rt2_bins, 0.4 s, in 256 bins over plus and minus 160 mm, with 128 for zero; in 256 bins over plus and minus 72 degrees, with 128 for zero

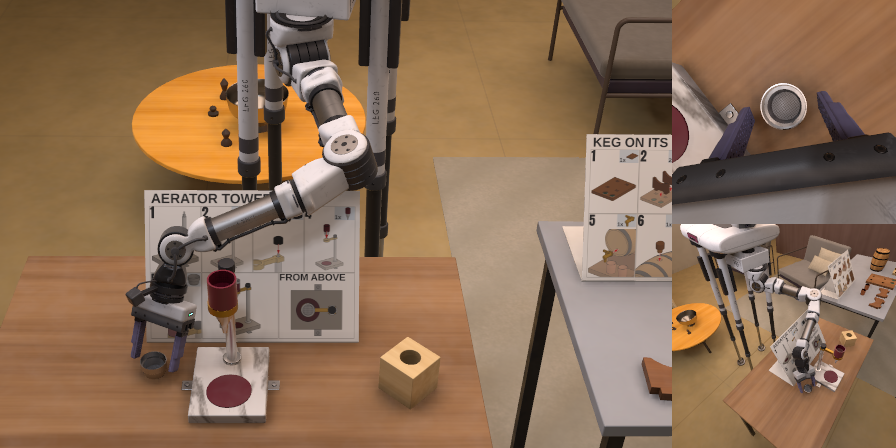R 831 -171 32, 44 -13 -89, -27 -96 0, 74. Base. Camera 2090 357 1314, -80 -12 -59, -16 99 2

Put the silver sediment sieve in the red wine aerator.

0 128 128 128 128 128 128 175 128 128 128
